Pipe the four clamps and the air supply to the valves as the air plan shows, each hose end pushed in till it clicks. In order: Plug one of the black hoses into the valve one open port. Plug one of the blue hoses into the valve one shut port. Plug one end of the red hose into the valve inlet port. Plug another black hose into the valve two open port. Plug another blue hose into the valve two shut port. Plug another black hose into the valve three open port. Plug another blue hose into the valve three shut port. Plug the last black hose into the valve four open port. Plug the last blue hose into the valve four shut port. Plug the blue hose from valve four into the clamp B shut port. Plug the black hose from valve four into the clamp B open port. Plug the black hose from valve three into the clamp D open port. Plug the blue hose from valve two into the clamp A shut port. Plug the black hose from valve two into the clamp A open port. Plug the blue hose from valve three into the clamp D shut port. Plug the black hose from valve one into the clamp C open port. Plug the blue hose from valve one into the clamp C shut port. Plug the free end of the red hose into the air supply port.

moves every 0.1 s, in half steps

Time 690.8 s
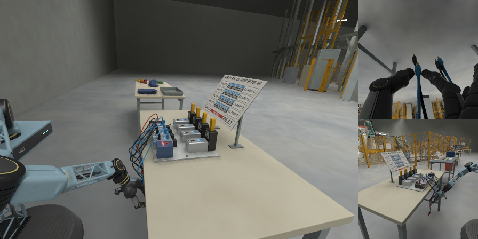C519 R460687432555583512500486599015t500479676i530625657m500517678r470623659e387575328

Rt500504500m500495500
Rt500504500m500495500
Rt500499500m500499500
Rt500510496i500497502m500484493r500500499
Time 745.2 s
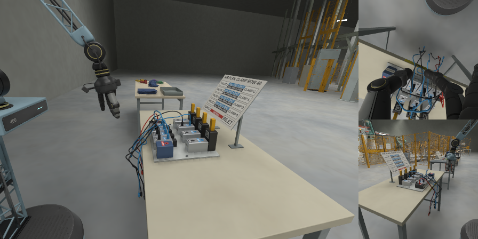C519 R422564441522598502443511582027t500474676i530625657m500524679r470624657e332409419

R474626494502494504500
R478628493506492504500
R480624493506492504500
R482616493506494506500
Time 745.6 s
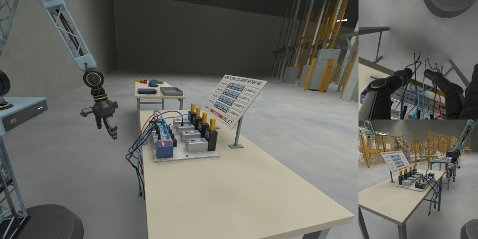C519 R418592440519598507439506579027t500474676i530625657m500524679r470624657e355418419

R482612495507494508500
R484610493509494507500
R488608493508494505500
R496604494508494503500
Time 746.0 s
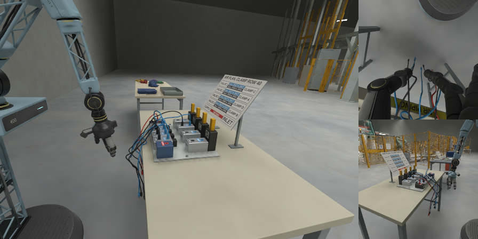C519 R414616439513598513435499576027t500474676i530625657m500524679r470624657e379433416

R506602498508494501500
R524598498510494497500
R538596500514494493500e581600445
R556594500515496489500e572604443
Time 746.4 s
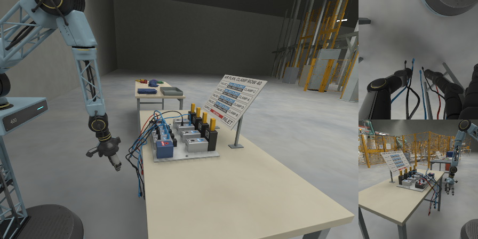C519 R419634439513597520432495573027t500474676i530625657m500524679r470624657e398454408

R570594501517496485500e568608460
R580596505519496481500e563612482
R585598506521498479500e560616502
R580594505519498481500e552614501
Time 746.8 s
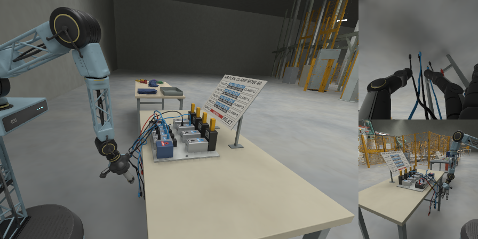C519 R438658441525591534429493570027t500474676i530625657m500524679r470624657e412478403

R570582505517498485500e539606479
R556564502515498487500e524586462
R540542499511498491500e513566459
R524522500508498495500e506538470
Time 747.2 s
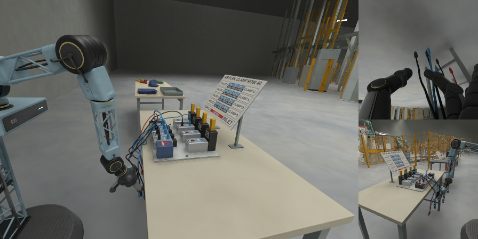C519 R449671441530585543427491568027t500474676i530625657m500524679r470624657e418497396

R512508501e501512484
hold
R502498498
R500498498
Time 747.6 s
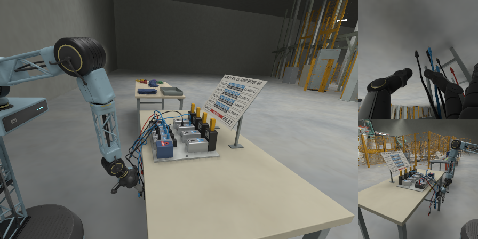C519 R449671441530584544427491568027t500474676i530625657m500524679r470624657e418499394

hold
R500502500
R500512500500500498500
R498526500502500496500
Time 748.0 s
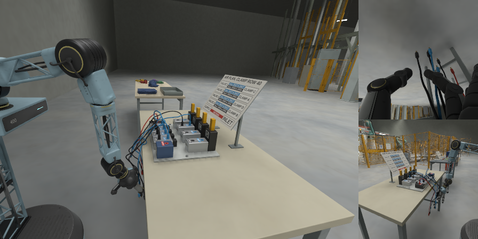C519 R449672441531584544427491568027t500474676i530625657m500524679r470624657e418500394

R496546500503498492500
R494564498505496488500
R494574500505496486500e514588499
R496570502505496486500
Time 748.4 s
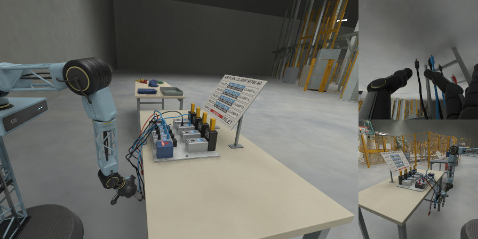C519 R449687442537580548424495565027t500474676i530625657m500524679r470624657e421514395

R505554508503498490500
R513536515502500494500
R520518523502500496500
R522508525
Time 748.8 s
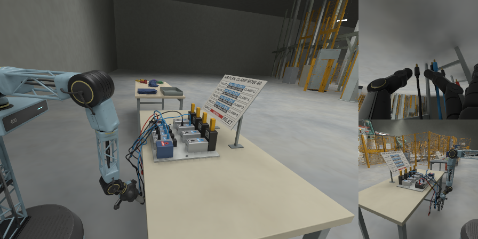C519 R451693445540577550424497565027t500474676i530625657m500524679r470624657e422525397

R519502519
R513500511
R506500506
hold
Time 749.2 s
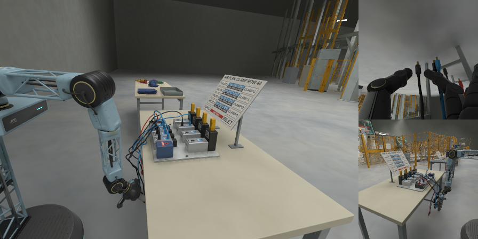C519 R454694447540577550424497565027t500474676i530625657m500524679r470624657e423526399

hold
hold
R500502502
R500506504
R500506504
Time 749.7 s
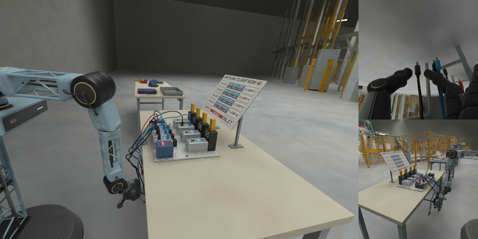C519 R454695448540577550424497565027t500474676i530625657m500524679r470624657e423526399

hold
hold
Rt500502500m500497500
Rt500505500m500494500
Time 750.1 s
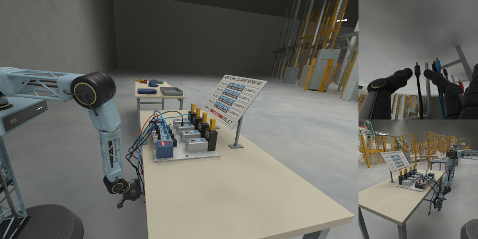C519 R454695448540577550424498565025t500475676i530625657m500523679r470624657e423527399

Rt500505500m500494500
Rt500505500m500494500
Rt500505500m500494499
Rt500505500m500494499
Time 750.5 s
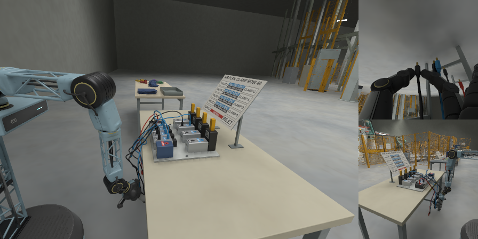C519 R454695448540577550424498565012t500481676i530625657m500515678r470624657e423527399

Rt500505500m500494500
Rt500506498i500499501m500491497r500499501
Rt500517492i500495504m500473486r500495504
Rt500528484i500493506m500457472r500493506
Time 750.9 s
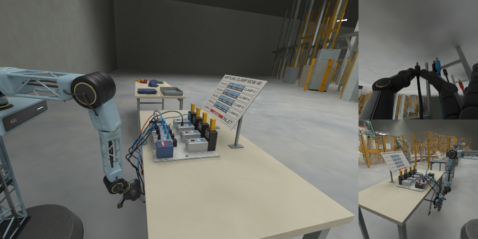C519 R454695448540577550424498565007t500483676i530621660m500513678r470621659e423527399

Rt500531482i500493506m500454468r500492506
Rt500531483i500492506m500453469r500492506
Ri500492506m500453468r500492506
Ri500492506r500492505
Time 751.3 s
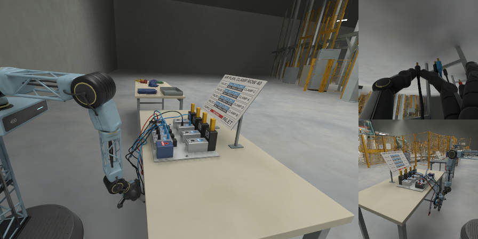C519 R454695448540577550424498565006t500484675i530612667m500513678r470612667e423527399

Ri500492505r500492505
Rr500492505
Rr500492505
Ri500495503r500492504
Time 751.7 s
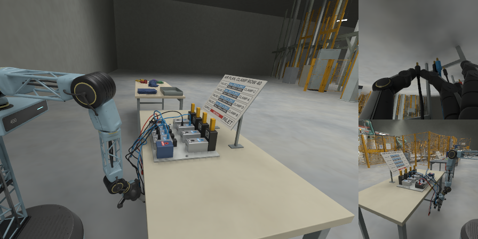C519 R454695448540577550424498565006t500484675i530605671m500513678r470602673e423527399

Ri500494503r500492504
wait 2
Ri500496502r500498501
hold
R498498498
